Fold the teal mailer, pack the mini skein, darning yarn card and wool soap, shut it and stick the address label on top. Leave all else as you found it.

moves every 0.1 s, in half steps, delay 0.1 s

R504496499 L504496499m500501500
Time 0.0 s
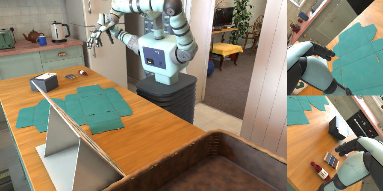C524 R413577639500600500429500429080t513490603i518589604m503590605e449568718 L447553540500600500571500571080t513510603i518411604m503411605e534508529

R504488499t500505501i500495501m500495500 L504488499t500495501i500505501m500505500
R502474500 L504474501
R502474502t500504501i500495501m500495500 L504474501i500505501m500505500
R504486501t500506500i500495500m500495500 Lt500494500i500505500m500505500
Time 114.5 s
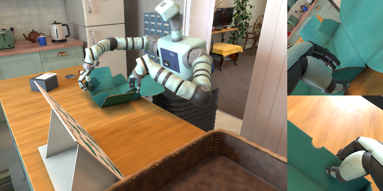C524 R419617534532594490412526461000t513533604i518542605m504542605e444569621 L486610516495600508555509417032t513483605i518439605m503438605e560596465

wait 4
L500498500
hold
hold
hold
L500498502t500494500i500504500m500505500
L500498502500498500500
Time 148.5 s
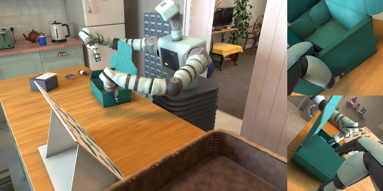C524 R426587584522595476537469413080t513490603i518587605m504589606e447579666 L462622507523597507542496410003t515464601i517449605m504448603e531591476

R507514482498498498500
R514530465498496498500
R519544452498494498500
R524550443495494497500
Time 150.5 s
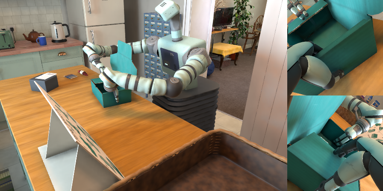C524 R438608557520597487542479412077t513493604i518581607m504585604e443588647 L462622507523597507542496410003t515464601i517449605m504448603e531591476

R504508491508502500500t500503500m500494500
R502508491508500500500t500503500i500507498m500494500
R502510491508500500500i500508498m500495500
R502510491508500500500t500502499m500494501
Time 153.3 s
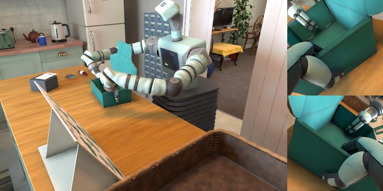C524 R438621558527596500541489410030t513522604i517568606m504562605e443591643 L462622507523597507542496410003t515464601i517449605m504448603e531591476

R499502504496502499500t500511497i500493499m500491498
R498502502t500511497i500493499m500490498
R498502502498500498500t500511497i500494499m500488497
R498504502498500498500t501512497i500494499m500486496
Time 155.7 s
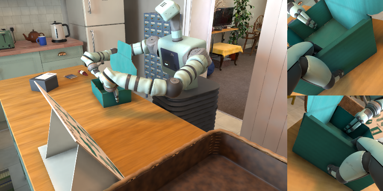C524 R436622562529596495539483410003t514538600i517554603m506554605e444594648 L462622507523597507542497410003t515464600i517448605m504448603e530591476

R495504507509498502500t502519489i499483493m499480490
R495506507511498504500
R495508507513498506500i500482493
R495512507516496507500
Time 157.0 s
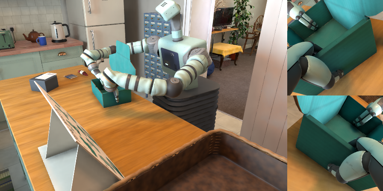C524 R436622562520597513545503411003t515540600i518555604m504555606e443588641 L462622507523597507543497410003t515464600i517448605m504448603e530591477

R499514504502500500500t500499500i500501500m500501500 L506512497500500498500t500501500i500499500m500499500
R500510502502502500500t500499500i500501500m500501500 L506508499500498500500t500502500m500499500
R500504502502502500500t500498500i500501500m500501500 L504500501502498502500t500502500i500499499m500499499
R502498502500502498500t500498500i500502500m500502500 L504494501t500502500i500499500m500498500
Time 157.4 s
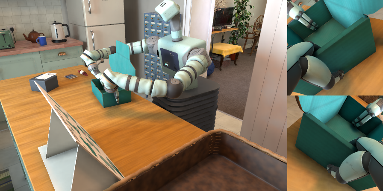C524 R436623562520597513545502411007t515537600i518557604m505557606e443588642 L463623507523597508543497410007t514465601i517445606m503445603e531592476

R504494499497502496500t499490502i500507501m500506500 L505490503502498502500t500510502i500494500m500494501
R506486497495502497500t498482503i500508501m499507499 L505482505504498501500t499514503i500492500m500490502
R506454497495502497500t498482503m499503499 L505454503504498501500t499514503
R504420497495502497500t499488502i500502500 L505424503505498503500i501497499m500496501
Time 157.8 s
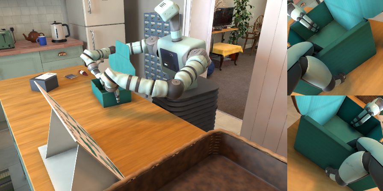C524 R436622561521597511544500410020t514529602i518563605m505562606e443588642 L463621507522597510544499410019t514472602i517441606m503440604e533592475

R503412495i500499500 L505414503505500503500t499505501m500501500
R506422489496498501500t500498501i500497501 L508420499505498503500i501501500m500503500
R507448470493488507500i500497500 L520440490504492511500
R507474450491480516500 L535460483502486520500t500501500
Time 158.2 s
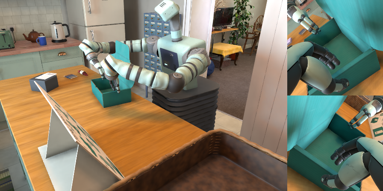C524 R437604559522597508544497410033t513517604i518564605m504562605e442579641 L464604507519597513545503411032t513482604i518438605m503437605e533583473

R509486439490476522500 L546472475503482524500
R510494437490476522500 L552476472503482526500
R510510447490480520500 L552476474501482528500
R507528462493486516500 L550476476501482528500
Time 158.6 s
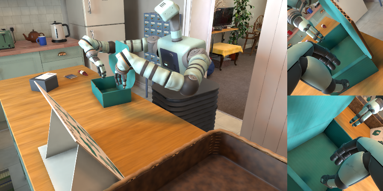C524 R437601547507600504559499419032t513517605i518562605m504562605e442577628 L472597502500599516555513417032t513483604i518438605m503438605e549584465

R503556481496492509500 L551478478503482526500
R501578496 L548478477503482526500
R500580502e506544501 L548478477503482526500
R500568502 L549478478501482526500
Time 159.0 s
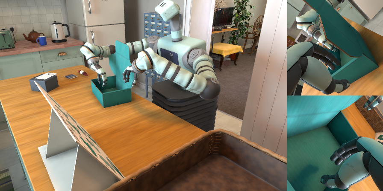C524 R438612541500600500564500423032t513517605i518562605m504562605e444584624 L482592497476596515562527426032t513483604i518438605m503438605e570587461

R503548504 L545480479500484522500
R503534504 L537484483501486518500
R500524502 L521490492502492510500
R498520502
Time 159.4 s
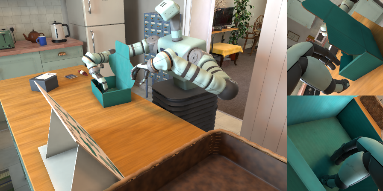C524 R438624541500600500564500423032t513517605i518562605m504562605e445591625 L491588492458590511565539434032t513483604i518438605m503438605e588588463

R499520504 L498500502500500500500
Rt500505499i500498500m500499500
Rt501512498i500494500m500497500
Rt502520495i500489498m500494499 L496498501
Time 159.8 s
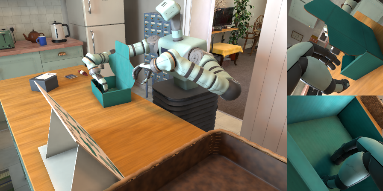C524 R438625541499600500564501423033t512516604i518562605m504562605e445591624 L492588491456589511565540435032t513483604i518438605m503438605e589589463

Rt502524493i500486497m500493498 L501498504t500498500i500503500m500502500
Rt501515496i500488498m500495499 L518498521t500496500i500506500m500504500
Rt499485504i500503502m500504502 L531498543
Ri500506502m500506502 L513498569i500506500m500504501
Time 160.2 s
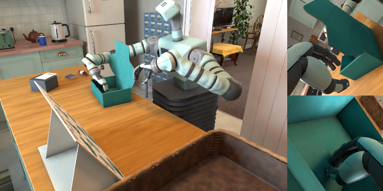C524 R439625540501600499564499423007t514537599i518557603m504556603e445592624 L494588493456589511565540435028t513481604i518441606m503440605e591589463

L491498569t500497501i500506500m500504501
Rt499488502i500506502m500505501 L489498537i500506500m500505500
Rt499487502m500504501 L496498509t500497501i500506500m500506500
Rt499486502 Lt500495500i500505500m500506500
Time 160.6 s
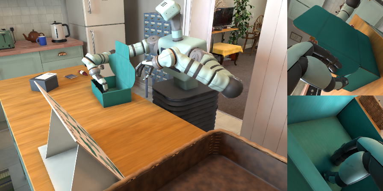C524 R438625540501600499564498423022t513526603i518561605m504560605e445592624 L495588504457589511565539435019t513478605i518448606m503445606e591586463

R500498500500500500500t499486501 Lt500494500m500506500
Rt499487501i501505501 Lt500493500
R498500502t500490500m499500500 Lt500498499i500502499m500502499
Ri500501500m500499500 Lt500495498i500503499m500503499
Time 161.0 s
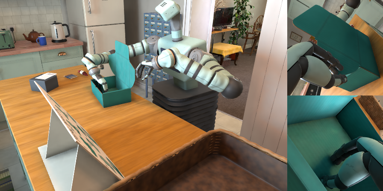C524 R438625540501600499564498423035t513515604i518563606m504563606e445591624 L495588504457589511565540435008t513472605i518453606m503452606e591587463

Lt500496498
Rt499499501 Lt500495498i499503499
R501508506t499502501i500499500m500499500 L501498504t499503501i500498501m500499501
R500518510502500502500t500505500i500499499 L499498506t500501500i499500500m500499500
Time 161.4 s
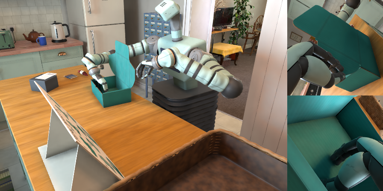C524 R438625540501600499564498423041t513509604i518564606m504562605e445591624 L495588504457589511565540435000t513468603i518455605m503454605e591586463

R500522510t500506500i500498499 L499498506t501493498i500505498m500503499
Rt501507500 L497500507t500499501i500499500m500499500
R497520507502498500500t502508500i501497500 Lt500496499i500502499m500501499
Rt503509500i501496500 L497498505t499504502i500496501m500498501
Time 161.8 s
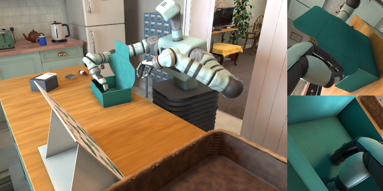C524 R439625541500600499564500423040t510510605i517564605m503562605e445591625 L495588505456589511565540435000t513466603i518457604m503455604e591586463

Rt503510500 L497498507t500502501
Rt503511499i501494500 L495498507
Rt504512499 L475498497502506500500
Rt504513499i501493500 L446500486506512497500
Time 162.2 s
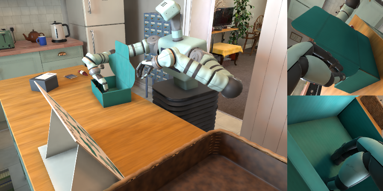C524 R438625541500600500564500424039t511512605i517565605m503562605e445591624 L495588506456589511565540435003t513469605i517453605m503453605e590586463

Ri501492499m500499500 L430502483509520496500
Rt503511499i501492499 L428502487511526494500
Ri501491499m500499500 L433502501511530494500
Rt502507499 L438498516511530494500m500497501
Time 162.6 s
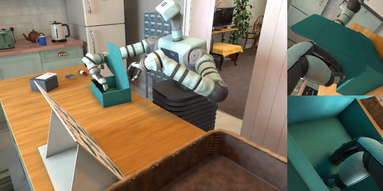C524 R438625541500600500564500424030t513519604i518562605m503562605e445591624 L482589503462590523556542429002t513469605i518453605m504455605e573591462

Rt502505499 L448496534511530492500m500496501
Rt501503499 L458492547511532492500m500495501
R499520506t501501500i499498500 L472492556511532492500m500495501
Rt500499500i499499500 L486492564511532492500
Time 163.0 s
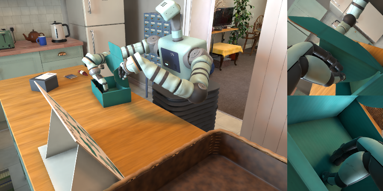C524 R439625541500600500565500424024t514523604i519558605m503561605e445591625 L471589509475588539540546421002t513469605i518453605m504455605e553593466

Rt500498501i499500501 L500498565510530490500m499496501
Rt500497501i499501501m500501501 L514502562508528490500m500498501
Rt500495501 L523504559506528491500m500501500
Rt500494501i499502501 L529508554506526491500m500503500
